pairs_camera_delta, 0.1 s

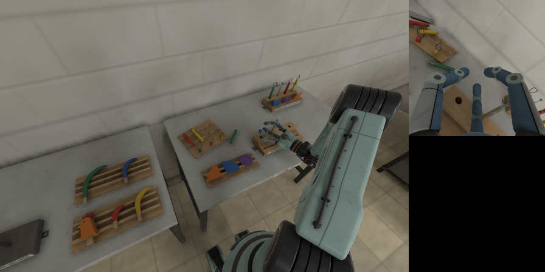R 305 -39 811, -68 -52 52, 71 -63 32, 32, tips 0 -25 147, 21 12 147, -20 12 147. Base. Camera 720, 0 -65 -76

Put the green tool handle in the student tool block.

position x=-24 y=-2 z=+3 rotation rx=+0.7 ry=+3.4 rz=-15.8 grip=+4 thumb thumb_x=+0 thumb_y=-1 thumb_z=+0 index index_x=+2 index_y=+1 index_z=+0 middle middle_x=-2 middle_y=+1 middle_z=+0 | base forward=+0 left=+0 turn_left=+0.0
